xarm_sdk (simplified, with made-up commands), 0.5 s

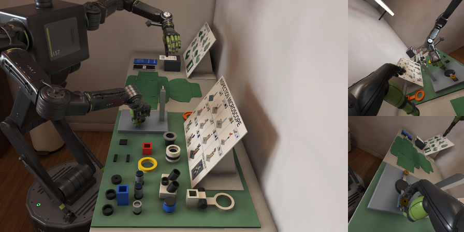R 396 88 57, -1 0 -100, -23 97 0, 17, tips 14 33 123, 23 66 124, 6 65 124, -10 40 60, -21 40 55. L 358 430 275, 32 -38 -87, -55 67 -50, 96, tips 15 12 123, 21 -106 124, 4 -106 125, -13 -107 122, -28 -104 102. Base. Camera 998 -788 778, -37 76 -54, 88 47 6
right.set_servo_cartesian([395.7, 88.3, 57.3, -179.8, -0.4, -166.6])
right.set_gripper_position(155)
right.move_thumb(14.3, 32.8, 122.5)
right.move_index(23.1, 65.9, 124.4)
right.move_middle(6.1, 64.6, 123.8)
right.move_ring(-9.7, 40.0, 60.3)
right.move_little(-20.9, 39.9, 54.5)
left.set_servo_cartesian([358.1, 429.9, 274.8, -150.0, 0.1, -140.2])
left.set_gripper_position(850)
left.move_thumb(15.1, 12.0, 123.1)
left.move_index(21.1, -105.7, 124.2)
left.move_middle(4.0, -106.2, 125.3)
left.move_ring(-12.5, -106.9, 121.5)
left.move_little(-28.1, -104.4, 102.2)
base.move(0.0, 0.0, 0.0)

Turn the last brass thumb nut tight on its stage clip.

right.set_servo_cartesian([394.7, 87.8, 55.8, -179.6, -0.4, -210.3])
right.set_gripper_position(16)
right.move_thumb(18.2, 48.2, 117.7)
right.move_index(22.5, 56.1, 121.8)
right.move_middle(6.2, 58.2, 121.4)
right.move_ring(-9.7, 41.3, 56.6)
right.move_little(-21.2, 41.0, 51.4)
left.set_servo_cartesian([358.0, 430.0, 274.7, -150.1, 0.1, -140.2])
base.move(0.1, 0.1, 0.0)
